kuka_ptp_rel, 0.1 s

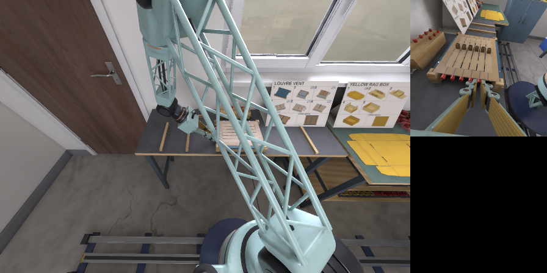R joints -35 47 115 -43 57 162, 601 158 49, -1 -70 -71, -100 0 1, 11. Torso joints 13. Base. Head 0 50. Camera 57 210 707, 64 0 -77, 0 -100 0

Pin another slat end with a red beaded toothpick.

GRIP(25.6)
